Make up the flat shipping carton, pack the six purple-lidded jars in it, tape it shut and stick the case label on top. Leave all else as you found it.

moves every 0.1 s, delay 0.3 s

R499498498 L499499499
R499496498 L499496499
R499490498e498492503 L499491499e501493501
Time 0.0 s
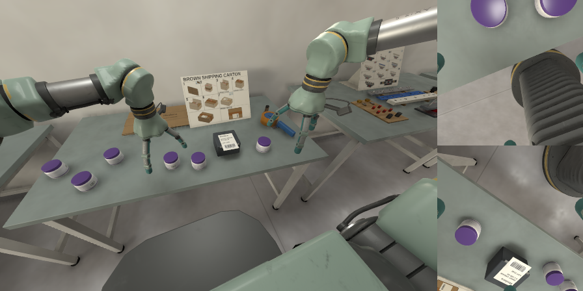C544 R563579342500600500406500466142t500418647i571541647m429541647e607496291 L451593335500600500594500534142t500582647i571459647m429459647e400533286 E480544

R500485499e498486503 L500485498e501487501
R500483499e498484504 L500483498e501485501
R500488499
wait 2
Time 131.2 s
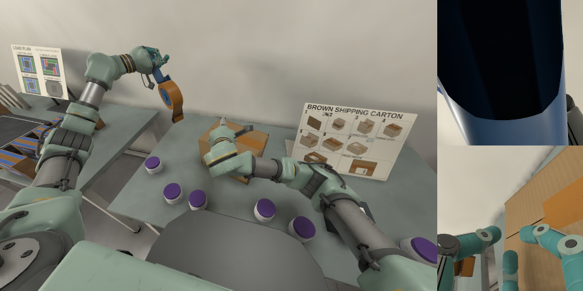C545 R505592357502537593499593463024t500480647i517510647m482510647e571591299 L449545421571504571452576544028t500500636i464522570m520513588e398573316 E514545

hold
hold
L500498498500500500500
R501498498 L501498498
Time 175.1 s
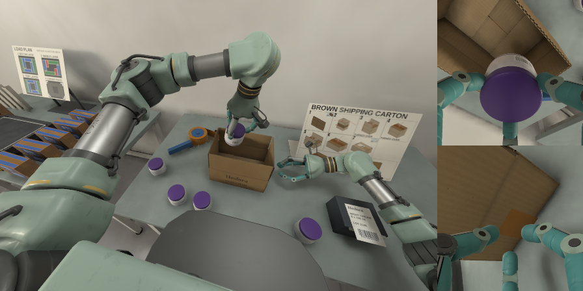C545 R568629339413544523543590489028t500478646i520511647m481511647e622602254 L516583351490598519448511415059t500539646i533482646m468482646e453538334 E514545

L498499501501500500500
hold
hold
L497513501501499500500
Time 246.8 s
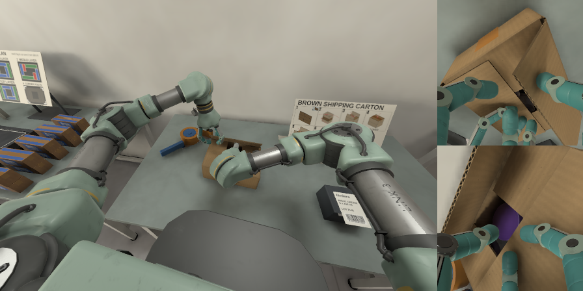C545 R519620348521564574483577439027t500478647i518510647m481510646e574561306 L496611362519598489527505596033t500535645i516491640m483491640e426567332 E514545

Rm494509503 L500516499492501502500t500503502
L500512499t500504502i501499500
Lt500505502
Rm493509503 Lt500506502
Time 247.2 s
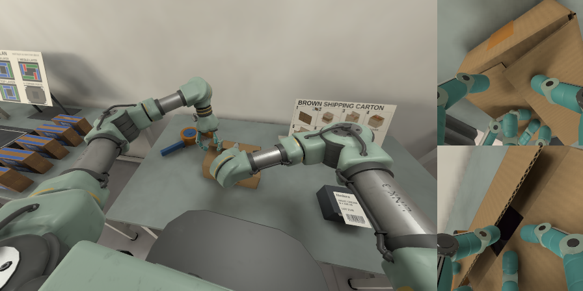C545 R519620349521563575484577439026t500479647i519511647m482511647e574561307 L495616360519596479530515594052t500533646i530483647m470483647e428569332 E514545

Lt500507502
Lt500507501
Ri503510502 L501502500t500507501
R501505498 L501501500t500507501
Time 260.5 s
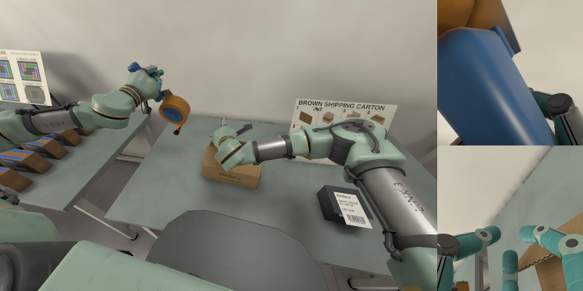C545 R506601368493538592503593463024t500480647i517510646m483510647e577558305 L452546383530490595409528532021t500499635i471518587m517512597e373549293 E514545

hold
Lt500500501
Lt500499500
R502498498
hold
R502498498
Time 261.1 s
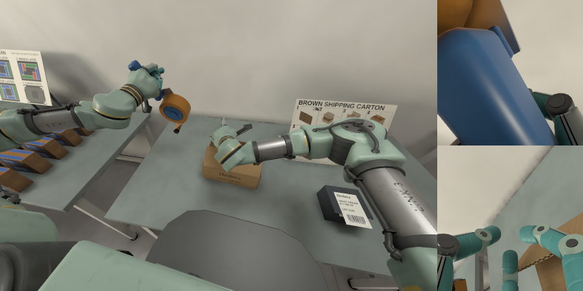C545 R506601368493537592503593463024t500480647i517510646m483510647e577558305 L453545383530489595409528532021t500499637i471518586m517512597e373549294 E514545

Lt500499501
Li547470430m476484428
Lt500500501
hold
Lm476484428
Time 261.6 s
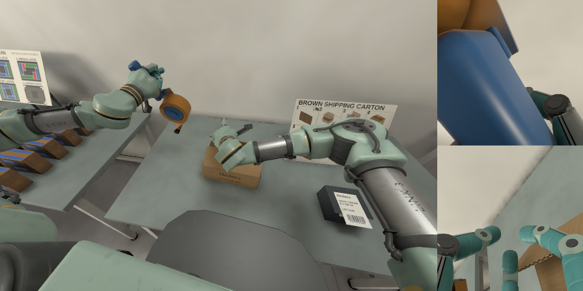C545 R506601368493537592503593463024t500480647i517510646m483510647e578558305 L453545383530489595409528532021t500499637i471518586m517512597e373549294 E514545

hold
Le501493501
Le502486501
Le502482501
Le503480501
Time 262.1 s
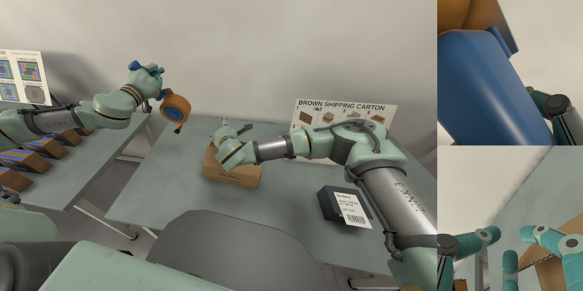C545 R506601368493537592503593463024t500480647i517510646m483510647e578558305 L453545383530489595409528532021t500500639i471519586m517512597e373549294 E514545

Le503481501
L501498498t500499499e505480502
Le504479501
Lt500499499e506477502
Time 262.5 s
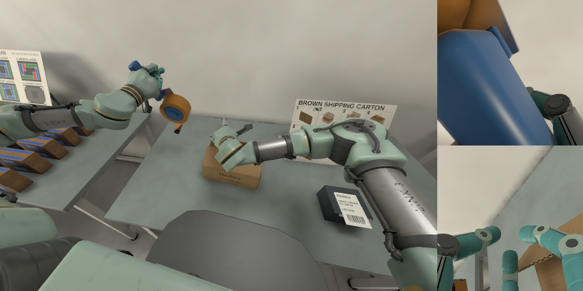C545 R506601368493537592503593463024t500480647i517510646m483510647e578558305 L453545383530489595409528532021t500500639i471519586m517512597e374545294 E514545

Lt500499499e505477501
Lt500498499e506475501
R501499498 L502497498t500497498e508473502
R501507499500499500500 L512491497499500500500t500498499e515468508
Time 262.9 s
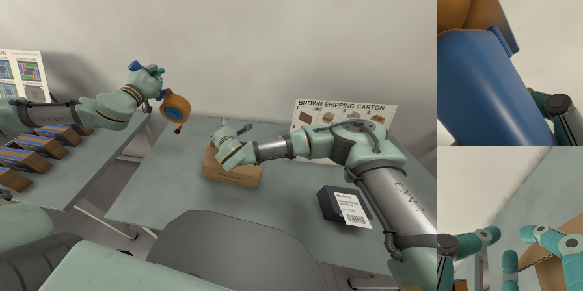C545 R506601368493537592503593463024t500480647i517510646m483510647e578558305 L453545383530489595409528532021t500500638i471519586m517512597e375537293 E514545

R501518500500497500500 L526483495498500501500e524463515
R501524502500496500500 L543474494497500502500t500499500e535455522
R503523505500496500500 L556468492496500503500t500500501e545449526
R504519507500496500500 L564464491495500503500e554444525
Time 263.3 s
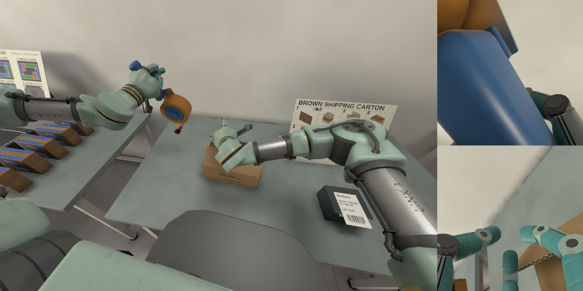C545 R506602368493537592503593463024t500480647i517510646m483510647e578558305 L454545383530489595409528532022t500499637i471519586m517512597e377532294 E514545

R504518509500497500500i500501501 L568462490494500503500e559441521
R504519509500497500500m501504500 L569463490494500504500e564441515
R504521508500497499500 L569462490493501504500e567441507
R502520503500496499500m501506501 L569462489493501505500e567443500
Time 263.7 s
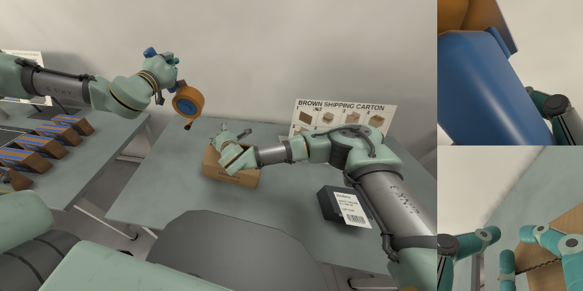C545 R506608370488537592504593463024t500480647i518509646m481506646e579562305 L470536381531493595409526531021t500500638i471519586m517512597e388517301 E514545

R501520500500496499500m501507501 L569460489493501505500t500500499e568446494
R501520497500496499500 L569461488493501505500e568450489
R500519495500496499500m500509501 L570461488492501505500
R501516496m501509501 L571465489492501505500t500499500
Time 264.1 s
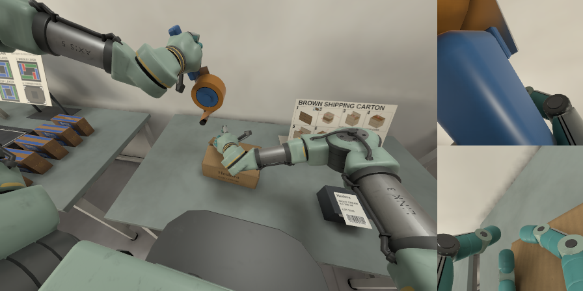C545 R507613373486537592505593463023t500480647i518510647m482505646e579564304 L490525378532501595408524530021t500500639i471519586m517512597e407499304 E514545

R501514496501497499500 L573470490491501505500t500498499
R501511496m501509501 L574480490492501506500t500498499
L576490490492501506500e574485490
Ri500501500m501510500 L574506491492502506500t500498499i547469431e573495495
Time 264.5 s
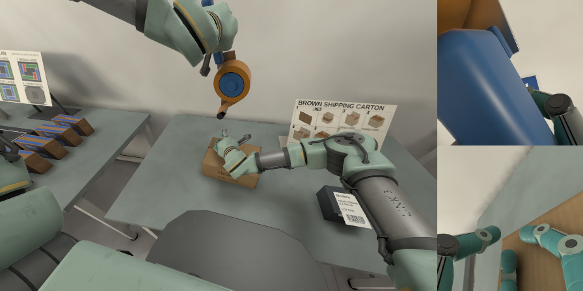C545 R507618373483538591506593463023t500480647i518510647m483508647e579567304 L511515376532509594407521529021t500501638i471519586m516512597e427485300 E514545

L571520492491502505500
L564535494491502505500
Ri500503500m500510501 L557546496491502505500
Ri501503500 L549555497492502506500t500499499
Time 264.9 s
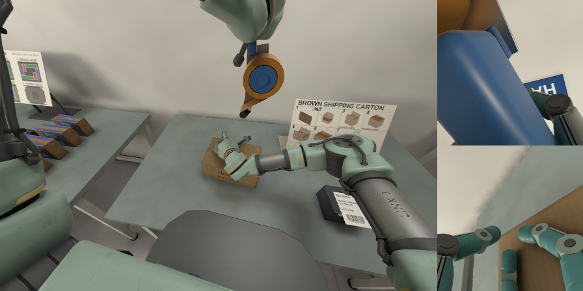C545 R507620372482537591507593464023t500480647i517508646m483508646e579568304 L534513374532519593406517529022t500499637i471519586m516512596e449479296 E514545

Ri501504500 L543561498492502506500t500498499
Ri501504501m500510501 L539564498492502505500t500498500
L537565499492501505500t500499501e544535518
Ri502504501m500510501 L535566499493501504500t500500501e544537517
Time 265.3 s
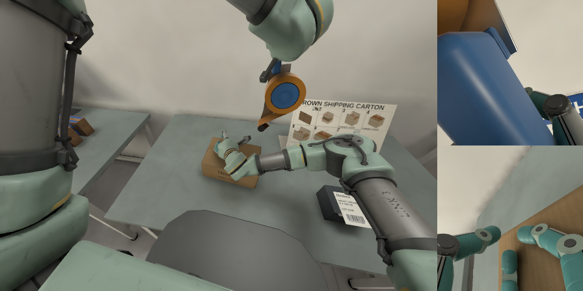C545 R506620372482537591507593464022t500480647i516508646m483509646e579568304 L551527373532528590405514529022t500499637i471519586m516512596e468483299 E514545

Ri502504501 L535566499493501504500e543540516
Rm500511501 L533567498493502504500e540544516
Ri502504501 L532568499494502504500t500500499e538548516
Ri502505501 L528568499494502504500e534550515
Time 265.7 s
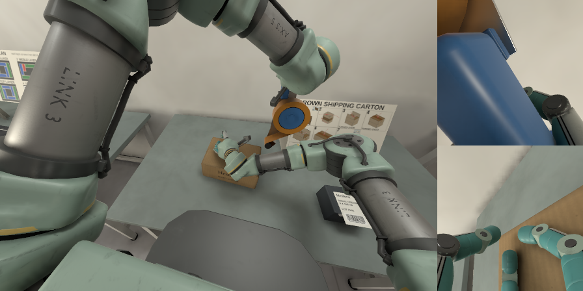C545 R506620372482537591507593464023t500480647i517509646m483510646e579568304 L564550373532537587405511530021t500500639i471519586m516512596e485495305 E514545

L524566500495501503500e531550514
L516561500496501502500e523546513
R500504497i502505502 L508553501t500499500e513542515
L501537500e505532514
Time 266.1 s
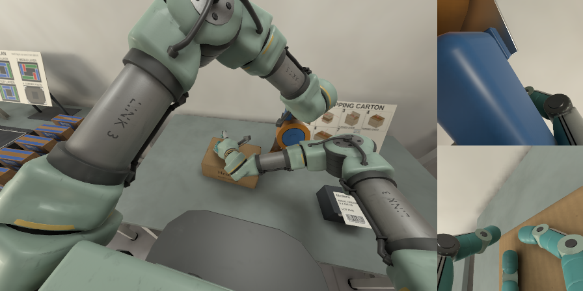C545 R506620372482537591507593464023t500480647i517509646m483510647e579568304 L572569373532542585405509531021t500500638i471519586m516512596e494506308 E514545

Ri503505502 L498521500t500498499
hold
Rm501509501 L498501499498500500500
hold
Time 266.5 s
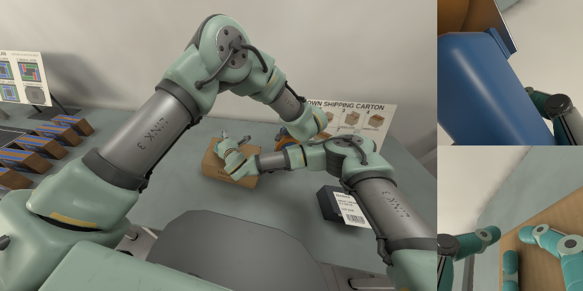C545 R506620372482537591507593464024t500480647i517510647m483510647e579568304 L576585373532544584405509531021t500500638i470519586m516513596e500518312 E514545

Ri502504501
Ri502504500
Re503511497
Re507524493 Lt500499499
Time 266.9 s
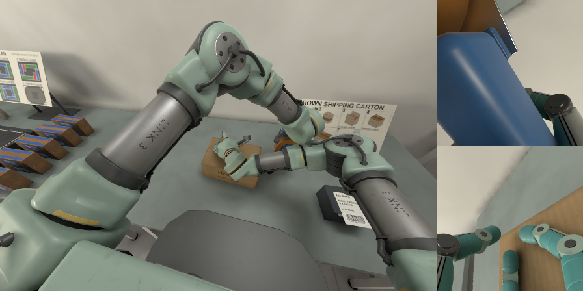C545 R506620372482537591507593464024t500480647i517510647m483510647e579568304 L575587374532544584405509531022t500499637i470519586m516513596e499520313 E514545

Re510535489 Lt500498499
Re511542486 Lt500499500
Re509544484 Lt500500501
Re507544483
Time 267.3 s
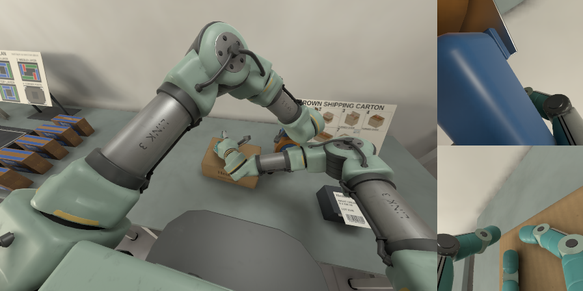C545 R506620372481537591507593464024t500480647i517510646m483511647e580570303 L575587374532544584405509531022t500499637i470519586m516512596e499520313 E514545

Rm500508500
hold
R501504498i502505501
Rm499508501 Lt500500499
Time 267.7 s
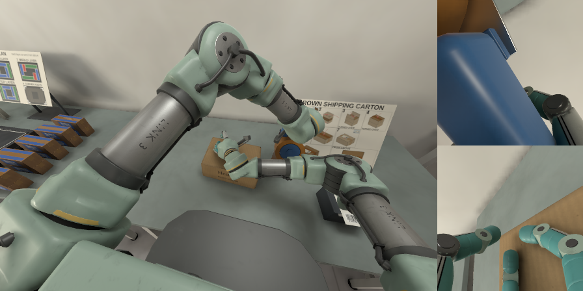C545 R506620372481537591507593464024t500480647i517510646m483510647e582582299 L575587374532544584405509531021t500500638i470519586m516512596e499521313 E514545

Lt500500499
Lt500499500
Lt500499500
Ri502505502 L498497497500500500500
R501507498 L493490481507501498500e493500505
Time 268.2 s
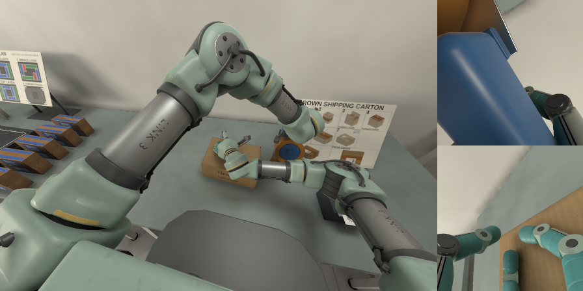C545 R506620372481537591507593464024t500480647i517510646m483510646e583586298 L575587374532544584405509531021t500500638i470519586m516513596e499521313 E514545

R501510497 L487481464515502496500t500499499e486501510
R501511498m499508501 L481480464516503496500t500498499e478505517
R500512498e499509497 L477484477512503498500t500499499e474509520
L477492494507502502500t500499499e474510520
Ri502508501 L479497503504502506500e476509517
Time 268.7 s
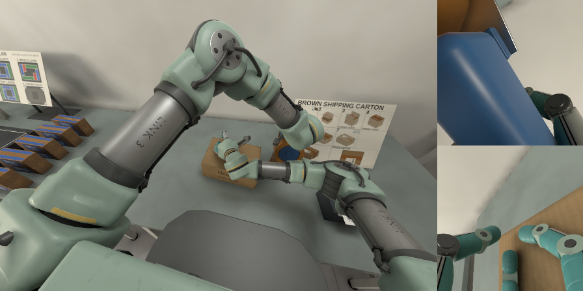C545 R506620372481537591507593464023t500480647i517509647m483509647e583587298 L573584368533536587406508533021t500500638i470519586m516513596e498520314 E514545

Ri502509501 L484500504503502509500t500499499e482509513
Rm499512501 L488500503503503510500t500499500e487506509
Ri502510501 L492499501503503511500t500498500e491504506
Ri503511502m500513502 L494498501503502510500t500499500e494503504
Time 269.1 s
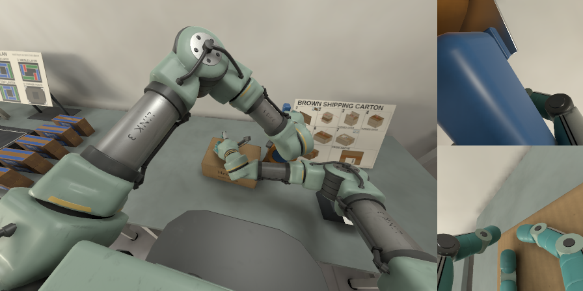C545 R506621373481537591507593464022t500480647i517507646m483507646e583588298 L567581366535528589407503536022t500499637i470519586m516513596e491523320 E514545

Ri503512502m500514502 Lt500501500e496502503
L497498500500501505500t500503500
Ri503513502m500515501 Li547468431
Ri503513502
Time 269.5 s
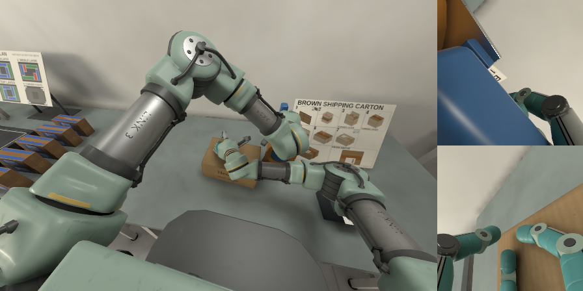C545 R506620373481537591507593464022t500480647i517507646m483507646e583588298 L565581366534528590408493538023t500497637i470519586m516513596e488524322 E514545

Ri503514502m500515501
hold
Ri503514502m500515501 Li548468431
Rm500515501 L497499500501502506500t500500499
Ri503514502m500516501 L496499500502503510500
Ri503515502 L496499500502503510500
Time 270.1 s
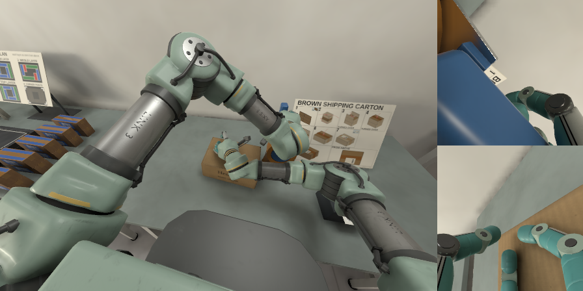C545 R506620373481536591507593464023t500480647i517508646m483509646e583588298 L565581366534529590408491538022t500500637i470520586m516513596e487525323 E514545

L496499500501502508500
Lt500499499
hold
Rm500515501 Lt500499499
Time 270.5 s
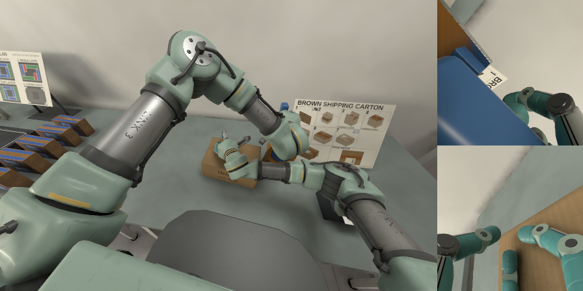C545 R506620373481536591507593464023t500480647i517509646m483509646e583587298 L565581366534529590409485539022t500500636i470520586m516512595e488524322 E514545

Ri503515503 Lt500499499
L496498500t500501501
L495491498502501505500
L494482495504501505500
Rm500515501 L492473493505501504500
Ri503515501 L489468491505501502500t500500501
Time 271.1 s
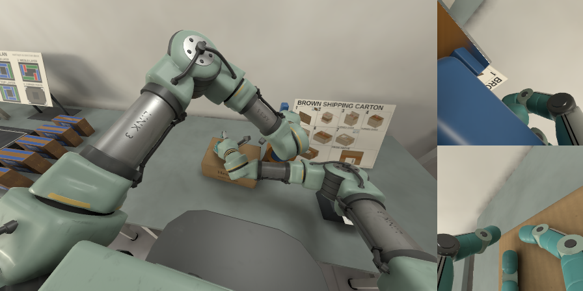C545 R506620373481536591507593464024t500480647i517510647m482510647e583587298 L564581366534528590409485539022t500499635i469520586m516512595e488524322 E514545

L488466491505501500500
L487466492504501498500
L487470493503500496500e488481496
L485476495501500494500m477483430
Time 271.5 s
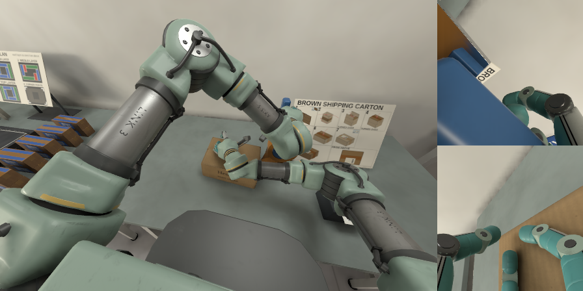C545 R506620373481536591507593464024t500480647i517510647m482510647e582588298 L563574364534524591409484538022t500500636i469520586m516512595e487520321 E514545

Rm501515501 L483485497500500493500
L479493500500500492500i548468431
L475500503499500493500
R500511498499501500500i502514501 L472505506499499495500t500500499
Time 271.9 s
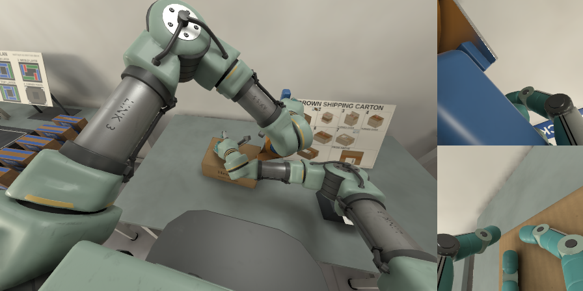C545 R506620373481536591507593464024t500480647i517510647m483510647e583587298 L560566362534519592408489537022t500500637i469520586m516513595e484515320 E514545

R498501496499508500500 L470505508498500496500
R496490493499516500500 L469504509498500496500e472501509
R491484479499516500500m500514501 L467503509497500495500
R486482461499512500500 L463502510498500494500
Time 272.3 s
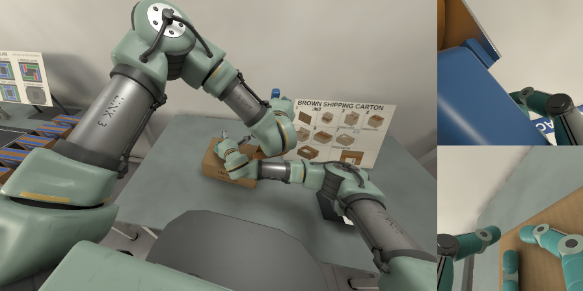C545 R506620373482536591507593464024t500480647i518510647m483510647e583587298 L553565363536516592407496537022t500500636i469520586m516513595e477515322 E514545

R485485442i500504500m498505501 L458501511498500493500t500499499
R488491431i499493499m500496500 L452501512498500492500
R493501436i498489499m499488499 L447503514498500492500t500499498
R499509449i498489499m500489499 L444504515498500491500t500501501i549468430e432521511
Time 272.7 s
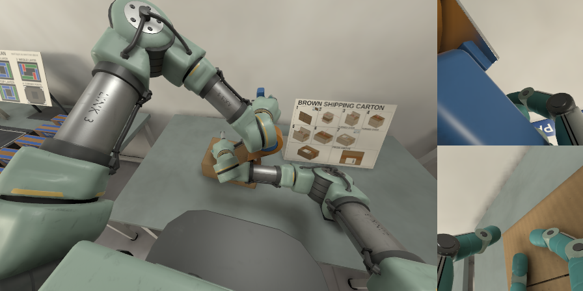C545 R504616366495538592502593462036t500480647i519523648m484524648e576592297 L543566366536517592407501537022t500500636i469520586m516513595e468514324 E514545

R503513468m500492499 L441505516498500491500e428522507
R505516482m500496499 L440506517498500491500e423529504
R504516492 L437506518497500491500e418533498
R503514496m500499500 L437506518497500491500t500500501i549469430e420532492
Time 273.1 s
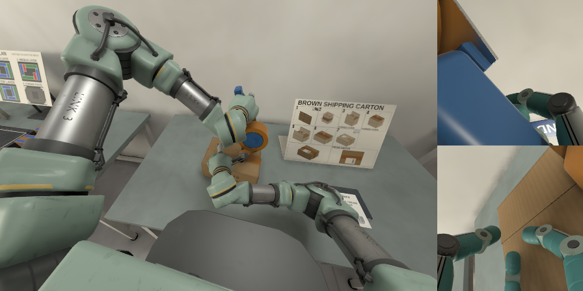C545 R502617348496538592501593462026t500480647i518512647m483513647e574604291 L528566371538516591407510537022t500499635i469520585m516513595e451516328 E514545

R502511498 L451506514498500493500e439524491
L469504508
Ri501506501
Ri502507501m499506501
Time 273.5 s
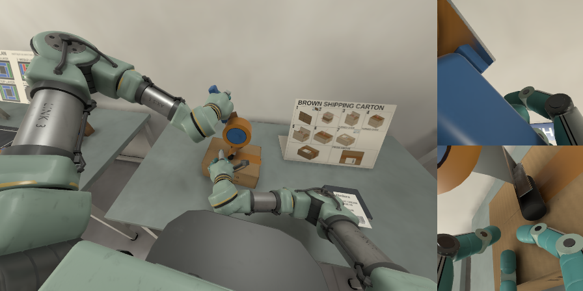C545 R503620345496537593501593463022t500480647i517506646m482506646e575607289 L509567376539515591409522535022t500500636i469520585m516513594e427525328 E514545

hold
Ri503509502m499508502
Ri504510503 L498503500
Ri504511503m499509502 L482505505499500498500e476518495
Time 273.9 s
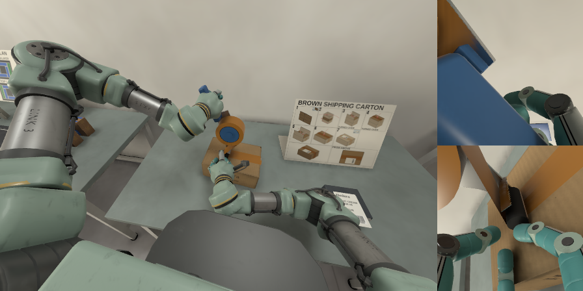C545 R504621345496537593501593463021t500480647i516503645m482504646e575608289 L504567378540514591410525535022t500500637i469520585m516513594e418528326 E514545

Ri504512503m499510502 L462507512498500493500
Ri505513503m499511502 L443510517497500489500
Ri505514503m500511502 L432512520497500488500e433528467
Ri505515503m500512502 L430514520497500487500
Ri505515503m500513502 L432515520496500487500
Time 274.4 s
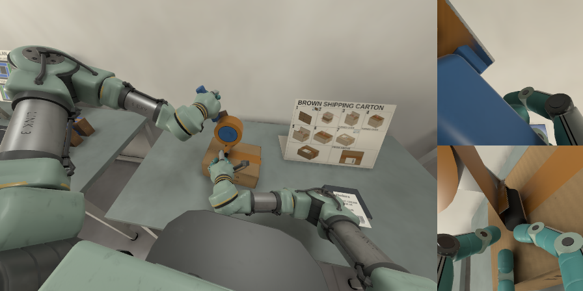C545 R503621345496537593501593463021t500480647i516504645m482505646e575608289 L500568380540514591410528535022t500500637i469520585m516513594e413531325 E514545

Ri504516503m500513502 L437516519496501488500
Ri504516503m500514501 L442516517497501489500t500500499e459523465
Ri504517503m500514501 L450515514497500490500
Rm500514501 L459514512497500491500
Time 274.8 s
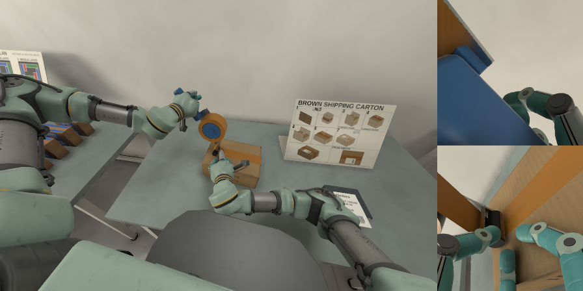C545 R504620346496537593501593463022t500480647i517506646m483507646e576607289 L480571386541512590416543533022t500500637i469520585m516513594e393539315 E514545

Ri503517502 L470514509498500493500t500499499
Rm500514501 L480515506498500495500t500499500
Ri503517502 L488513504499500494500t500500501
L494513501497500492500t500499500
